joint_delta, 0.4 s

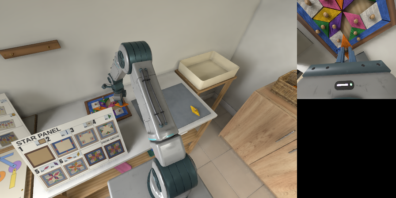R joints 4 51 10 92 -12 38 -50, 621 30 77, 0 0 -100, 89 -46 0, 12. Torso joints 569. Base. Camera -5 117 798, 60 -28 -75, -43 -90 0

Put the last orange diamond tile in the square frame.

R458551515414485533486489 B500500500
